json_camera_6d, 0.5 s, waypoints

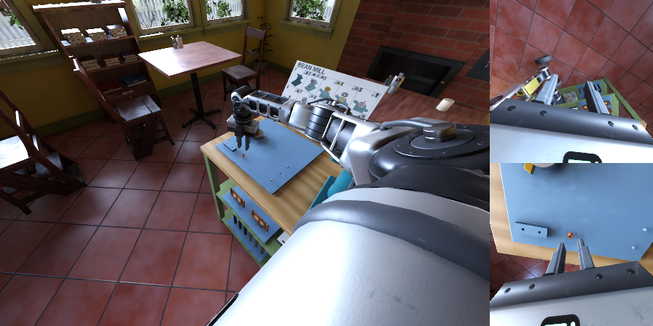R -6 -72 732, 0 68 73, 91 29 -28, 23. L -392 234 247, 0 69 73, -21 -71 67, 52. Base. Head -42 47. Camera 1343, 0 -68 -73
{"right": {"position": [-0.006, -0.072, 0.732], "rotation": [0.407, -0.667, 0.624, 0.914, 0.294, -0.281], "gripper": 0.023}, "left": {"position": [-0.392, 0.234, 0.247], "rotation": [-0.978, 0.152, -0.143, -0.209, -0.712, 0.671], "gripper": 0.052}, "base": [0.000, 0.000, 0.000], "head": [-0.732, 0.820]}

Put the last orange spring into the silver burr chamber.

{"right": {"position": [-0.007, -0.043, 0.764], "rotation": [0.407, -0.668, 0.623, 0.914, 0.295, -0.280], "gripper": 0.023}, "left": {"position": [-0.392, 0.234, 0.247], "rotation": [-0.978, 0.152, -0.143, -0.209, -0.712, 0.671], "gripper": 0.052}, "base": [0.000, 0.000, 0.000], "head": [-0.731, 0.820]}
